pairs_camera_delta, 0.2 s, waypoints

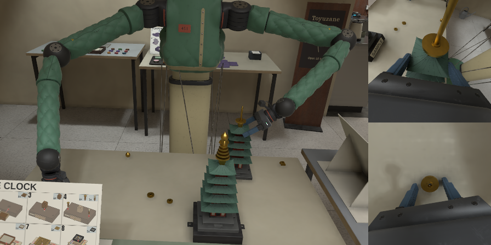R -533 330 1281, -3 90 44, -33 41 -85, 61. L 282 33 1434, -83 49 28, 5 -44 90, 92. Base. Camera 889, 3 -90 -44

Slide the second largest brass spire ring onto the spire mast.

R: position x=+0 y=+0 z=+0 rotation rx=+0.3 ry=-0.2 rz=+0.3 grip=-29 | L: position x=+0 y=+0 z=+0 rotation rx=-0.1 ry=+0.0 rz=-0.1 grip=-5 | base forward=+0 left=+0 turn_left=+0.0
